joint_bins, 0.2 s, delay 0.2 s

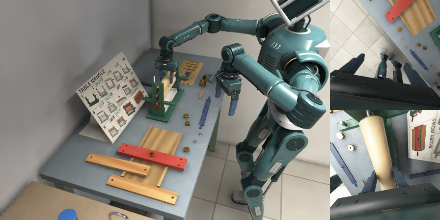R joints 91 16 -100 60 -85 83 -32, 586 -110 153, 0 -1 -100, 97 -26 1, 43. L joints 122 72 -101 126 -71 100 -106, 337 291 305, 1 0 -100, 34 -94 0, 110. Torso joints 480. Base. Camera 504 1197 952, 5 -79 -61, -100 -7 0

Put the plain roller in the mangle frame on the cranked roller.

127 128 128 129 128 127 128 75 128 128 128 128 128 128 128 255 128 128 128 128
